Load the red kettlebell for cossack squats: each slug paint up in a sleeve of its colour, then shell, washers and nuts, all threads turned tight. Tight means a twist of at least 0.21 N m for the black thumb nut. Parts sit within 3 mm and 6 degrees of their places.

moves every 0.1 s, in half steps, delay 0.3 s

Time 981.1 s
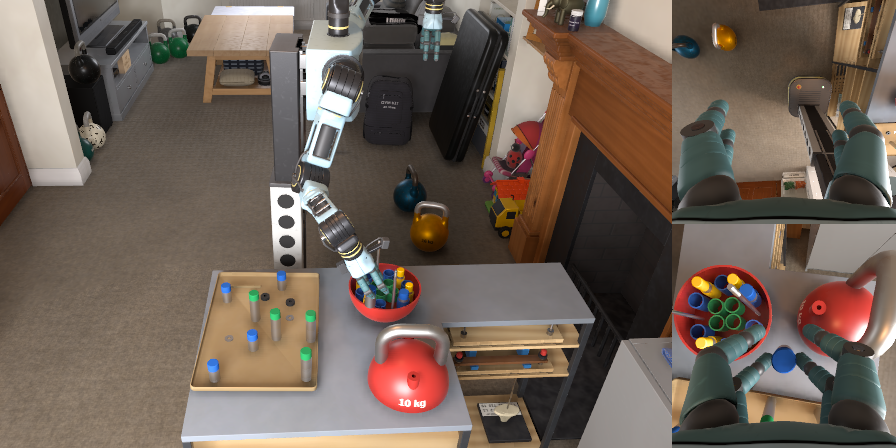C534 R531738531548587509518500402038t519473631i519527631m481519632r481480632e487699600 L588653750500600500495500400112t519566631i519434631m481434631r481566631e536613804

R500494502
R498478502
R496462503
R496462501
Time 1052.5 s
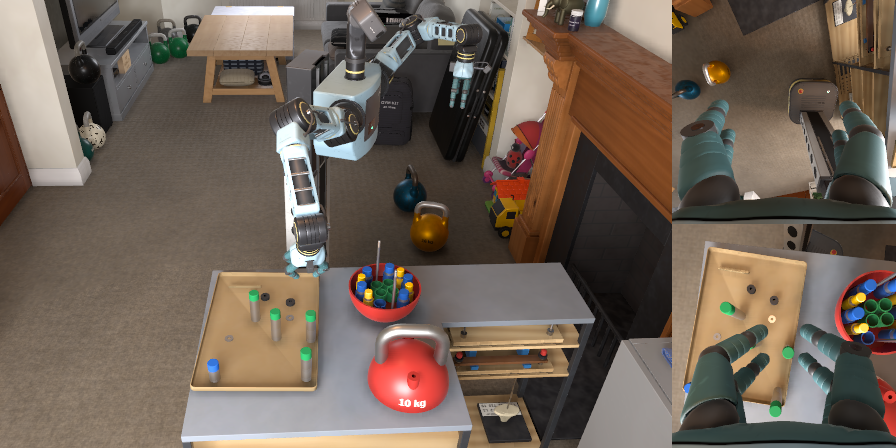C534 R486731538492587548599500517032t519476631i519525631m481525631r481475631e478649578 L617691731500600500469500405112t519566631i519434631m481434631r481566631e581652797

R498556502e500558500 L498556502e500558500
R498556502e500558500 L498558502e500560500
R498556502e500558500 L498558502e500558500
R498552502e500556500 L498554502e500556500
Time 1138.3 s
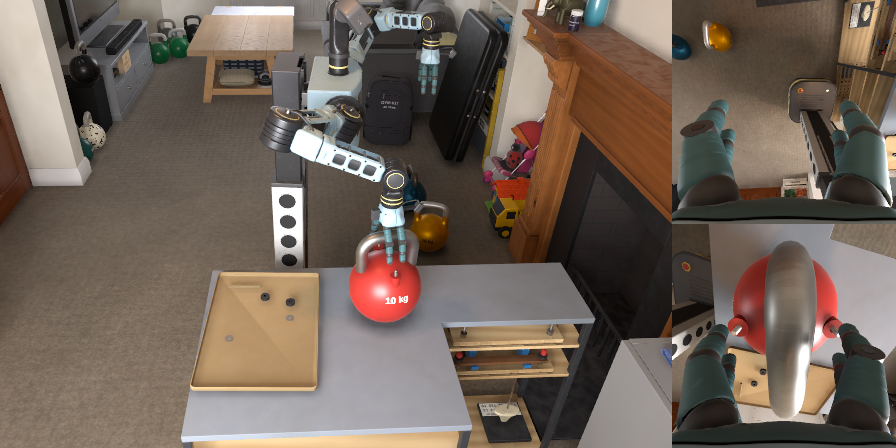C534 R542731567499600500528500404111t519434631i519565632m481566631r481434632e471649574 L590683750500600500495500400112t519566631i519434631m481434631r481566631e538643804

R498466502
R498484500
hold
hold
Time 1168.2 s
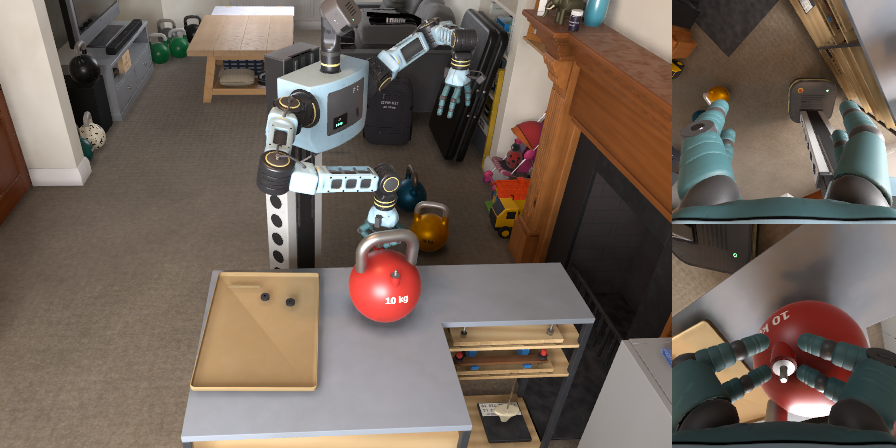C534 R540745587500600500590500457024t519480609i519520609m481520609r481480609e466678573 L605683697500600500440500420112t519566631i519434631m481434631r481566631e593644771

R498416502
R498416502
R498416502
R498420500
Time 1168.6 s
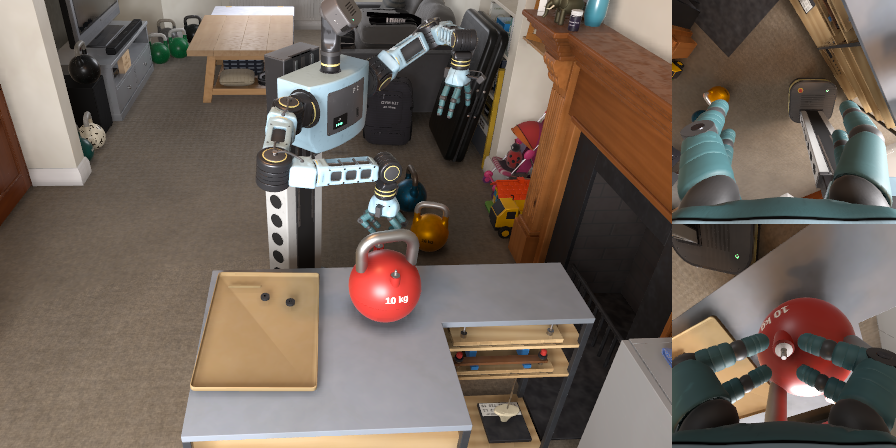C534 R540735587500600499590500457024t519480609i519520609m481520609r481480609e465675572 L605683697500600500440500420112t519566631i519434631m481434631r481566631e593644771

R498424500e508472499
R498440500
R498462500
hold
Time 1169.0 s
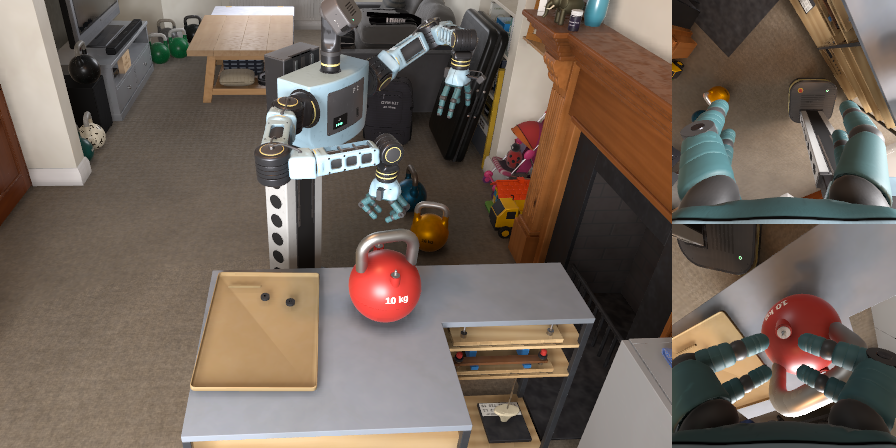C534 R540721587500600499590500457024t519480609i519520609m481520609r481480609e465671572 L605683697500600500440500420112t519566631i519434631m481434631r481566631e593643771

hold
hold
hold
Rt500499502i500502502m500501502r500499502
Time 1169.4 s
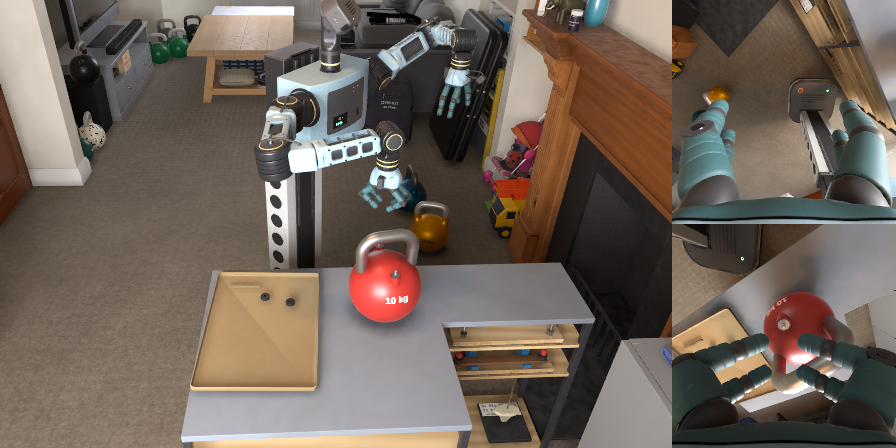C534 R540714587500600500590500457024t519480609i519520609m481520609r481480609e466669572 L605683697500600500440500420112t519566631i519434631m481434631r481566631e593643771

R498498502t500489513i500511513m500511513r500489513
Rt500474520i500528521m500528521r500472521
Rt500464519i500539520m500539520r500461520
Rt500465510i500535511m500535511r500465511
Ri500521503m500521503r500479503
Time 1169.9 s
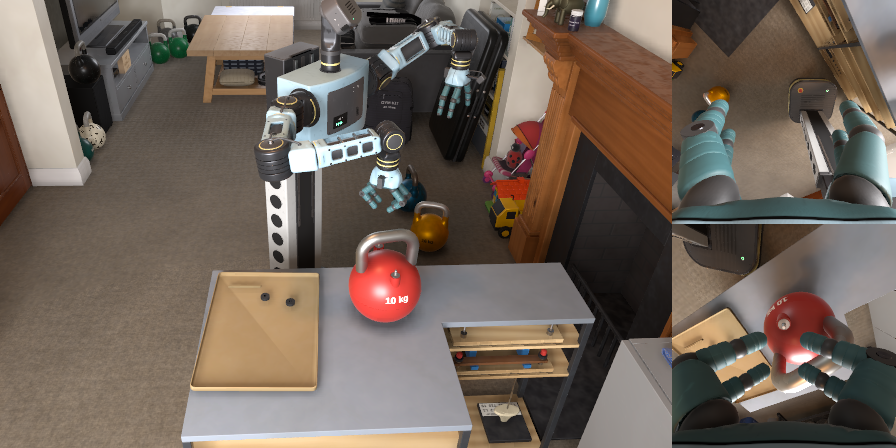C534 R540714587500600500590500457034t519474617i519525616m481525616r481475616e466669572 L605683697500600500440500420112t519566631i519434631m481434631r481566631e593643771

R498500500t500490499i500512499m500511499r500489499
hold
Ri500503500
R494492499500504500500t500511500i500488500m500488500r500512500
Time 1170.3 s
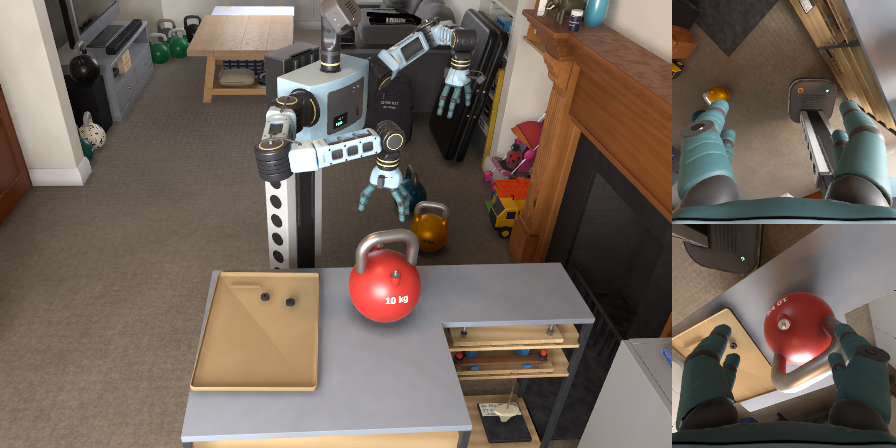C534 R540714587500600500590500457110t519435632i519562631m481562632r481438632e466668572 L605683697500600500440500420112t519566631i519434631m481434631r481566631e593643771

R483480497500512500500t500512500m500488500r500512500
R461478489500530500500t500512500m500489500r500512500
R435490480500554500500t500511499i500490499m500490499r500510499
R411506472500574500500t500512500i500489500m500489500r500511500
R398516467500584500500t500512500i500488500m500489500r500511500
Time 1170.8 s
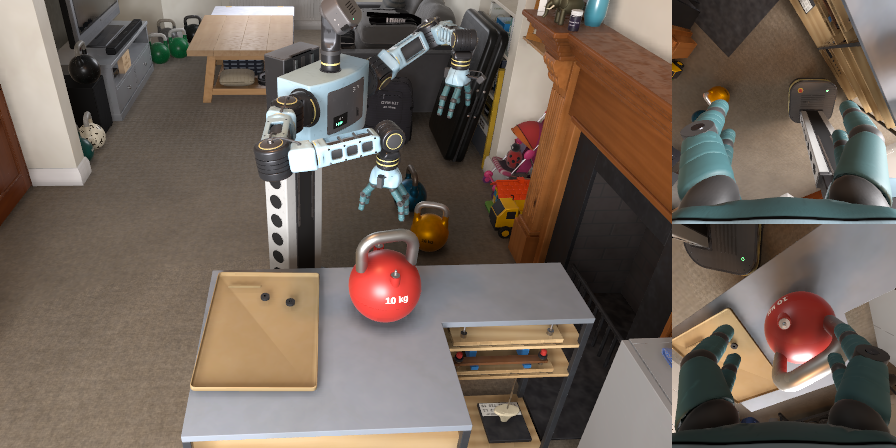C534 R539713587500600500589500455099t519443631i519558632m481557632r481443632e465668572 L605683697500600500440500420112t519566631i519434631m481434631r481566631e593643771

R392520466500588500500t500513500i500488500m500488500r500512500
R389520464500590500500t500512500i500488500m500489500r500512500
R387520463500590500500t500512500i500488500m500489500r500512500
R385522463500592500500t500505500i500488500m500488500r500512500e392498561
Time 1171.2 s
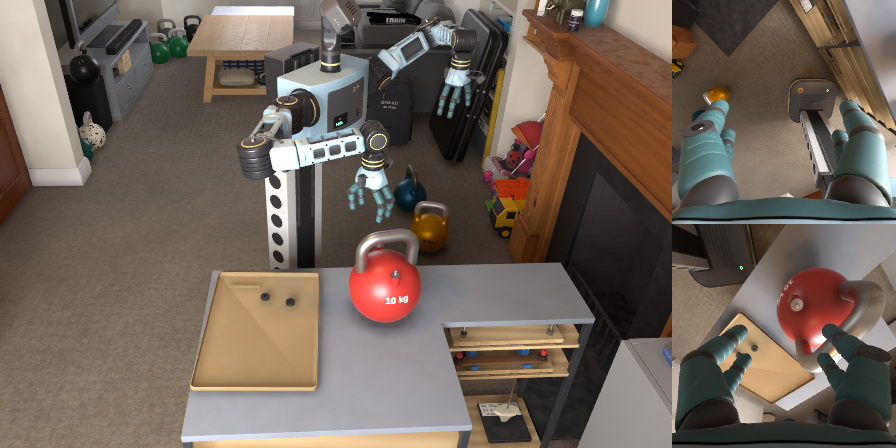C534 R526714582500600500564500423070t519458631i519544631m481544631r481456631e448668576 L605683697500600500440500420112t519566631i519434631m481434631r481566631e593643772

R383522461500590502500t500505500i500495500m500494500r500505500e397500567
R383522461500590502500t500504500i500495500m500495500r500505500e404500573
R381526462500590502500t500504499i500495499m500495499r500505499e411498578
R383536463500588500500t500511498i500482496m500483496r500518496e424498580
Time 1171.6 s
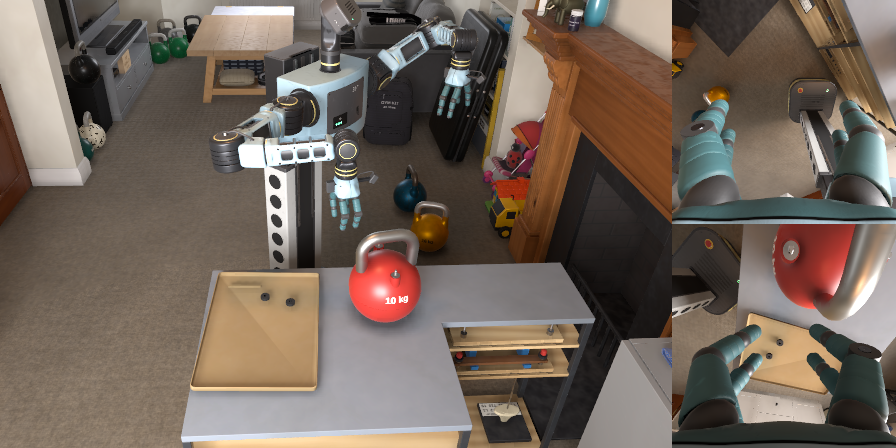C534 R510717577501600500525499403047t519470631i519533631m481533631r481468631e433668582 L605683697500600500440500420112t519566631i519434631m481434631r481566631e593643771

R392552468500580500500t500504499i500494499m500494499r500506499
R407570473500566500500t500499501i500501501m500501501r500498501
R431582481500550502500i500507502
R455590486498532502500t500496501m500505501r500494501
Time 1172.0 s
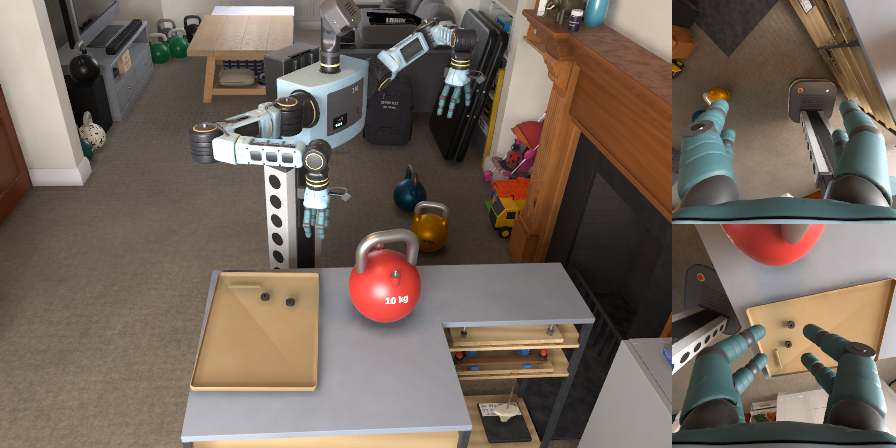C534 R491721570500600500475500403034t519475630i519525630m481525631r481475631e418668595 L605683697500600500440500420112t519566631i519434631m481434631r481566631e593644771

R474592493498518502500
R485592499498508500500e506502491
R494592501e513506481
R496592503e518508476
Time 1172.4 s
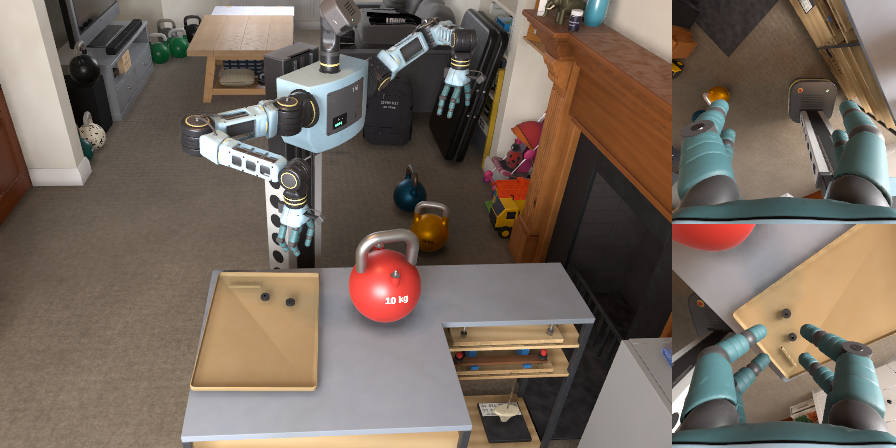C534 R479733566500600501446501416034t519474631i519525631m481525631r481475631e412666602 L605683697500600500440500420112t519566631i519434631m481434631r481566631e593643771

R498590502e521508472
R498590502e523510469
R498590502
R498592502
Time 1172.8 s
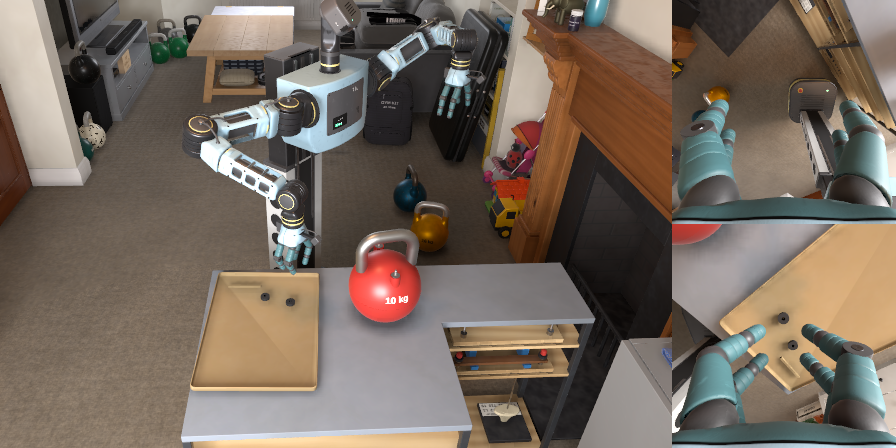C534 R477749566500600500443500418036t519473631i519526631m481526631r481474631e414667600 L605683697500600500440500420112t519566631i519434631m481434631r481566631e593644771

R498588502
R498582502
R498564502
R500542502
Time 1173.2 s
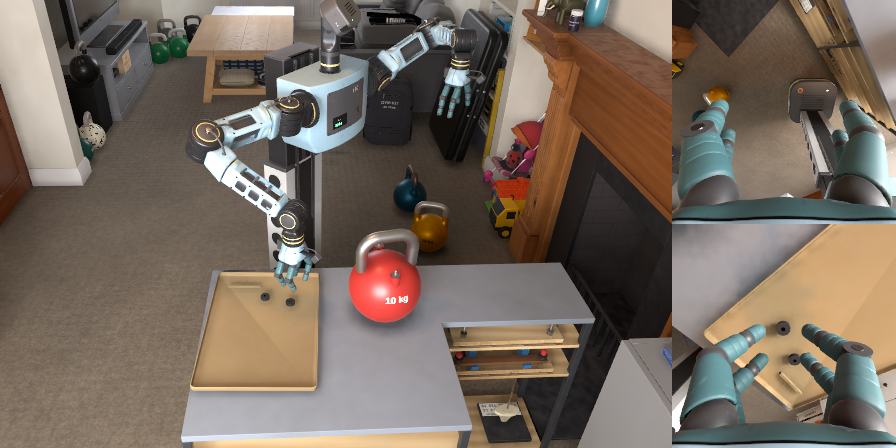C534 R477765566500600500443500418036t519473631i519526631m481526631r481474631e420669593 L605683697500600500440500420112t519566631i519434631m481434631r481566631e593644771

R500522502
hold
hold
R498500502
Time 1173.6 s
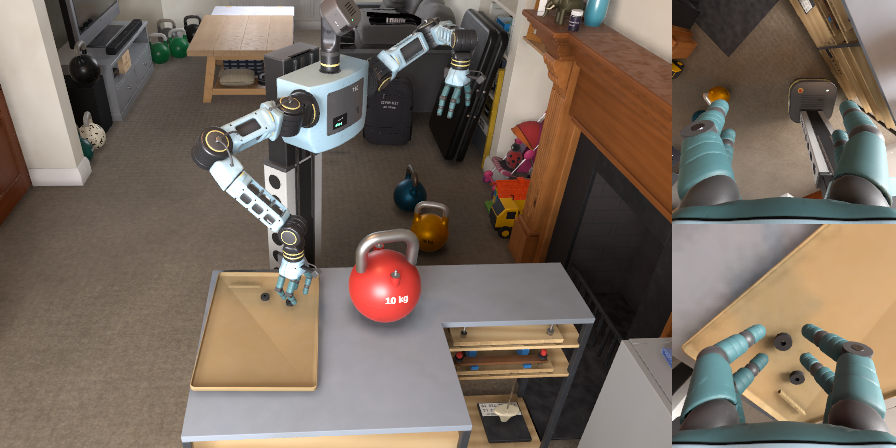C534 R477776566500600500443500418036t519473631i519526631m481526631r481473631e424671589 L605683697500600500440500420112t519566631i519434631m481434631r481566631e593644771

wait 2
R500514502
R501526504
R501536504
R500536502
